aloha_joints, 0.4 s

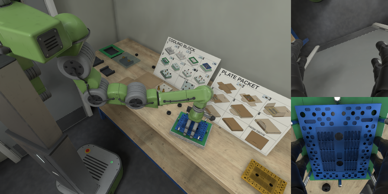R joints 64 13 55 29 139 120 -99, 304 -663 45, 0 0 -100, -99 10 0, 122, tips 18 -69 147, 18 69 147, -18 69 147, -18 -69 147. L joints 80 -2 -6 123 65 -154 -60, 133 488 -9, 0 0 -100, -70 71 0, 126, tips 18 74 147, 18 -74 147, -18 -74 147, -18 74 147. Torso joints 751. Base. Camera -305 -644 832, 64 28 -71, 41 -91 0
[1.391, -0.038, -0.110, 2.152, 1.133, -2.683, -1.047, 1.00, 0.018, 0.074, 0.147, 0.018, -0.074, 0.147, -0.018, -0.074, 0.147, -0.018, 0.074, 0.147, 1.123, 0.232, 0.957, 0.509, 2.427, 2.094, -1.736, 0.97, 0.018, -0.069, 0.147, 0.018, 0.069, 0.147, -0.018, 0.069, 0.147, -0.018, -0.069, 0.147, 0.751, 0.000, 0.000, 0.000]

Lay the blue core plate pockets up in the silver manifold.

[1.391, -0.037, -0.110, 2.151, 1.133, -2.682, -1.048, 1.00, 0.018, 0.074, 0.147, 0.018, -0.074, 0.147, -0.018, -0.074, 0.147, -0.018, 0.074, 0.147, 1.120, 0.224, 1.022, 0.499, 2.386, 2.164, -1.775, 1.00, 0.018, -0.082, 0.142, 0.018, 0.081, 0.143, -0.018, 0.081, 0.143, -0.018, -0.081, 0.143, 0.751, 0.000, 0.000, 0.000]
